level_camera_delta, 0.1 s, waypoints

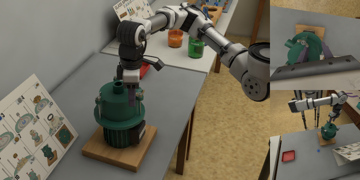R -15 578 788, 0 100 0, -4 0 -100, 44. Base. Camera 845, -1 57 82, 100 1 0

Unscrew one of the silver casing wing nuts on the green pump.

R523500481500499500499 B500500500
